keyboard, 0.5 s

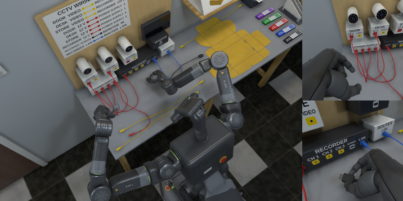R -48 1394 859, -66 73 17, 21 -3 98, 7, tips 16 31 124, 16 62 125, 6 44 66, -10 42 59, -21 41 53. L -242 1191 538, 31 88 35, 75 0 -67, 17, tips 15 -25 124, 15 -70 125, 6 -43 74, -10 -40 66, -21 -39 59. Base. Camera 2246, -3 89 45, 100 3 0

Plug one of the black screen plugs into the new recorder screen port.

R> d22 w20 e20 j1 x7 thumb -1 -4 1 index -1 4 2 middle 0 0 -1 ring 0 0 -1 L> x1
